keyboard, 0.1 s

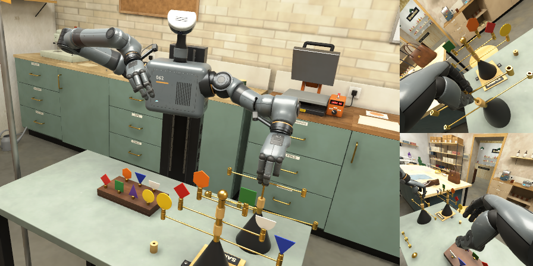R -148 270 1063, 48 85 -19, -5 -19 -98, 46, tips 17 16 123, 26 78 124, 6 78 124, -13 40 67. L 226 420 797, -1 100 -4, 36 4 93, 6, tips 17 -35 124, 24 -55 125, 6 -60 124, -14 -43 57. Camera 645, 3 35 94, 100 -10 0

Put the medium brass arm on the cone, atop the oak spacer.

L> f14 e1 x6
